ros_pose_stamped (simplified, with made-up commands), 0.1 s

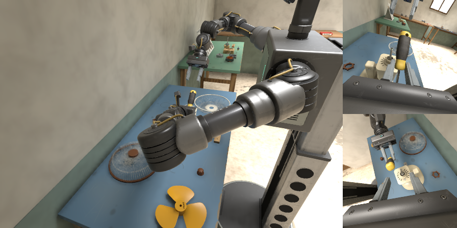R 450 -121 336, 8 64 -76, 99 -16 -2, 52. L 427 13 236, -5 -95 -30, -100 4 3, 26. Base. Camera 206 800 728, 32 -78 -55, -93 -36 -3
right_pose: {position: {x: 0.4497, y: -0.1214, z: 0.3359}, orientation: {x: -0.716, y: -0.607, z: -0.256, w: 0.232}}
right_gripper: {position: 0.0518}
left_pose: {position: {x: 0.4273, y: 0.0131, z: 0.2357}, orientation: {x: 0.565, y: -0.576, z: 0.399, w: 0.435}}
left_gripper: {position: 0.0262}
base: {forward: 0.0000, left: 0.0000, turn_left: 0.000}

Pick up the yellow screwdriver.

right_pose: {position: {x: 0.4434, y: -0.0977, z: 0.3429}, orientation: {x: -0.673, y: -0.650, z: -0.249, w: 0.250}}
left_pose: {position: {x: 0.4373, y: 0.0034, z: 0.2450}, orientation: {x: 0.545, y: -0.549, z: 0.445, w: 0.451}}
left_gripper: {position: 0.0148}
base: {forward: 0.0001, left: 0.0000, turn_left: 0.000}
